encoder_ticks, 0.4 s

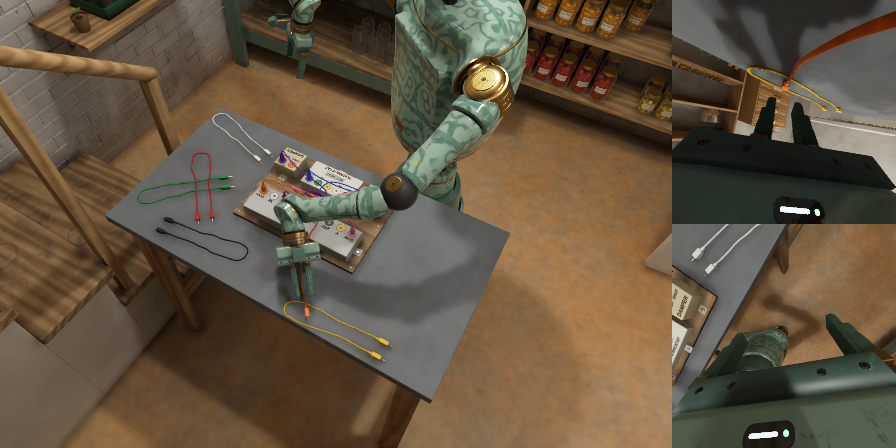R joints 93 76 -92 133 -134 97 -151, 387 -312 198, 21 -1 -98, -1 -100 1, 110. L joints 66 24 -84 53 61 -117 -21, 582 405 50, 11 82 -56, -99 14 0, 23. Torso joints 364. Base. Camera 706 1003 1195, -19 -55 -81, -94 33 0
3106,2909,1004,3558,526,3153,331,110,2799,2325,1096,2647,2739,717,1812,23,364,0,0,2048

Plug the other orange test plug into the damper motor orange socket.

3105,2909,1004,3558,526,3153,330,110,2798,2327,1082,2594,2705,797,1759,16,364,0,0,2048
